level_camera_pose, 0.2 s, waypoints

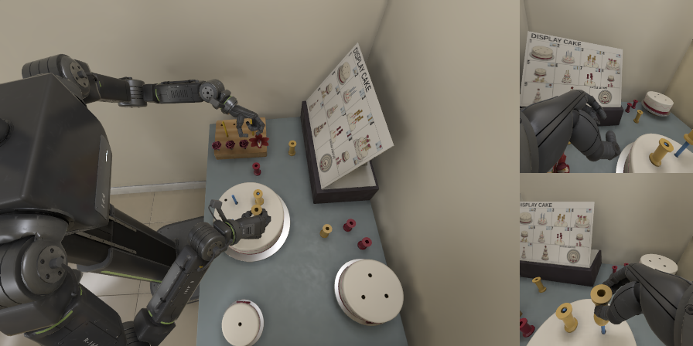R -59 716 238, 7 77 63, 99 1 -12, 15, tips 12 24 104, 20 51 106, 6 51 105, -8 34 49, -17 31 47. L -74 693 497, 17 62 -76, -98 5 -18, 14, tips 14 -21 90, 14 -58 92, 6 -37 62, -8 -34 55, -18 -33 50. Base. Camera 953, -6 89 46, 100 7 0
R485679310507577563599501488015t500500500i500500500m500500500r500500500l500500500 L481673374517562424402505482014t500500500i500500500m500500500r500500500l500500500 B500500500

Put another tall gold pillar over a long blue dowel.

R486684310506578562599502488000t502516495i499491497m500495498r500500499l500501500 L481673374517562423402506482014
